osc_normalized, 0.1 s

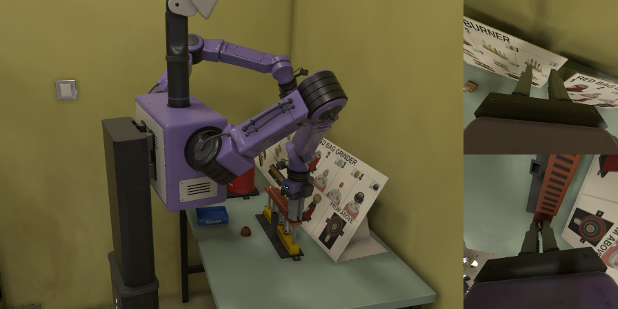R 360 -157 136, 0 0 -100, 96 29 0, 13. L 618 250 320, 47 1 -88, 1 -100 0, 34. Base. Camera -335 -1213 814, 39 85 -36, 91 -41 1

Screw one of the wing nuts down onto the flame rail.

[0.000, 0.000, 0.000, -0.002, -0.005, -0.304, 1.00, 0.000, 0.000, 0.000, 0.000, 0.000, 0.000, 0.28, 0.000, 0.000, 0.000]
